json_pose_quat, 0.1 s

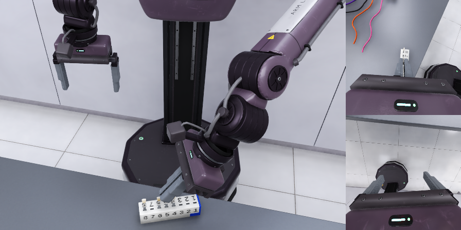R 388 -215 909, 0 0 -100, 0 -100 0, 110. L 645 -19 855, 13 -56 -82, -97 -22 0, 2. Camera 1034 7 1396, -75 -3 -66, -5 100 1
{"right": {"position": [0.388, -0.215, 0.909], "rotation": [0.001, -1.000, 0.000, 0.002], "gripper": 0.110}, "left": {"position": [0.645, -0.019, 0.855], "rotation": [0.187, 0.746, -0.595, 0.235], "gripper": 0.002}}

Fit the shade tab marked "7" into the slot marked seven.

{"right": {"rotation": [0.000, -1.000, 0.000, 0.001]}, "left": {"position": [0.645, -0.019, 0.860], "rotation": [0.187, 0.746, -0.595, 0.236], "gripper": 0.000}}
